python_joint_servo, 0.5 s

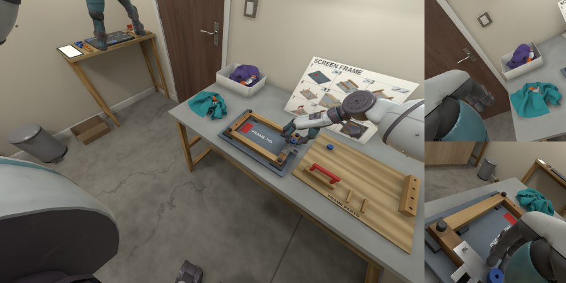R joints 109 41 -99 85 119 -53 -62, 754 -104 66, 1 1 -100, -4 100 1, 26, tips 21 35 153, 34 81 155, 9 82 154. L joints 37 80 27 119 82 -95 24, 541 517 446, 0 0 -100, -100 0 0, 119, tips 21 13 152, 30 -130 154, 6 -130 154. Torso joints 450. Base. Camera 198 34 600, 55 29 -78, 46 -89 0
right.servo_j([1.897, 0.713, -1.725, 1.481, 2.075, -0.930, -1.090])
right.gripper.move(0.026)
right.move_thumb(0.021, 0.035, 0.153)
right.move_index(0.034, 0.081, 0.155)
right.move_middle(0.009, 0.082, 0.154)
left.servo_j([0.642, 1.388, 0.479, 2.080, 1.433, -1.661, 0.420])
left.gripper.move(0.119)
left.move_thumb(0.021, 0.013, 0.152)
left.move_index(0.030, -0.130, 0.154)
left.move_middle(0.006, -0.130, 0.154)
torso.move(0.450)
base.move(0.000, 0.000, 0.000)

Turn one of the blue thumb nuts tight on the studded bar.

right.servo_j([1.882, 0.435, -1.699, 1.102, 2.123, -1.634, -2.059])
right.move_index(0.034, 0.082, 0.155)
right.move_middle(0.009, 0.081, 0.154)
left.servo_j([0.639, 1.381, 0.481, 2.082, 1.428, -1.664, 0.419])
torso.move(0.452)
